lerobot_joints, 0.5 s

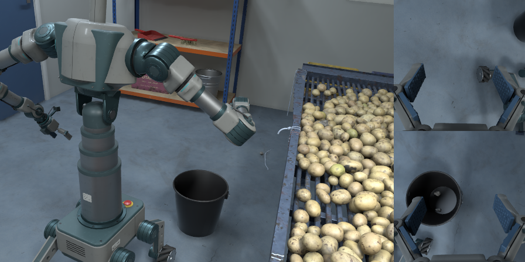R joints 27 50 -29 93 -130 50 4, 585 -352 651, 59 19 -78, 31 -95 0, 96. L joints -40 58 -2 100 -118 11 2, 272 456 507, 55 -18 -82, -3 -98 19, 96. Torso joints 239. Base. Camera -922 -782 1363, 83 35 -43, 42 -90 7
{"right_j1.pos": 27.4, "right_j2.pos": 49.9, "right_j3.pos": -29.3, "right_j4.pos": 93.4, "right_j5.pos": -130.4, "right_j6.pos": 49.6, "right_j7.pos": 3.9, "right_grip.pos": 100, "left_j1.pos": -39.5, "left_j2.pos": 57.9, "left_j3.pos": -2.1, "left_j4.pos": 100.1, "left_j5.pos": -118.0, "left_j6.pos": 11.5, "left_j7.pos": 2.1, "left_grip.pos": 100, "t1.pos": 238.6, "forward.pos": 0.0, "left.pos": 0.0, "turn_left.pos": 0.0}

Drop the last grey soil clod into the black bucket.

{"right_j1.pos": 28.0, "right_j2.pos": 62.0, "right_j3.pos": -21.0, "right_j4.pos": 99.8, "right_j5.pos": -120.2, "right_j6.pos": 55.4, "right_j7.pos": 7.5, "right_grip.pos": 100, "left_j1.pos": -39.5, "left_j2.pos": 57.8, "left_j3.pos": -2.0, "left_j4.pos": 100.1, "left_j5.pos": -118.2, "left_j6.pos": 11.6, "left_j7.pos": 2.1, "left_grip.pos": 100, "t1.pos": 238.6, "forward.pos": 0.0, "left.pos": 0.0, "turn_left.pos": 0.0}
